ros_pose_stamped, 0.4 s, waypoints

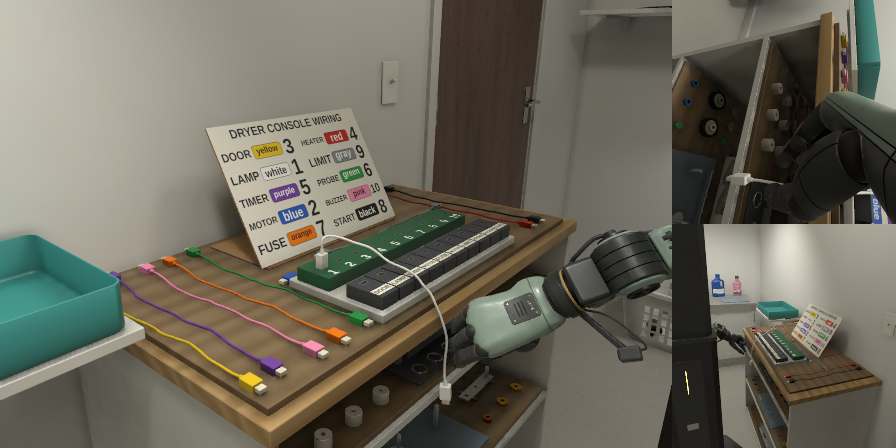R 338 -346 808, -33 -55 -77, 86 -51 0, 11, tips 20 35 149, 21 77 150, 8 52 90, -13 49 80. Base. Camera 1026 -36 1267, -72 -61 -32, -65 76 0
pose: {position: {x: 0.3380, y: -0.3463, z: 0.8078}, orientation: {x: 0.816, y: 0.465, z: -0.298, w: 0.168}}
gripper: {position: 0.0107}
thumb: {thumb_x: 0.0198, thumb_y: 0.0350, thumb_z: 0.1485}
index: {index_x: 0.0205, index_y: 0.0774, index_z: 0.1499}
middle: {middle_x: 0.0082, middle_y: 0.0524, middle_z: 0.0900}
ring: {ring_x: -0.0132, ring_y: 0.0487, ring_z: 0.0795}
base: {forward: 0.0000, left: 0.0000, turn_left: 0.000}

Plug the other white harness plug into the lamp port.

pose: {position: {x: 0.3429, y: -0.3557, z: 0.7885}, orientation: {x: 0.847, y: 0.396, z: -0.321, w: 0.149}}
gripper: {position: 0.0151}
thumb: {thumb_x: 0.0198, thumb_y: 0.0320, thumb_z: 0.1486}
index: {index_x: 0.0205, index_y: 0.0804, index_z: 0.1499}
middle: {middle_x: 0.0082, middle_y: 0.0523, middle_z: 0.0900}
ring: {ring_x: -0.0134, ring_y: 0.0487, ring_z: 0.0790}
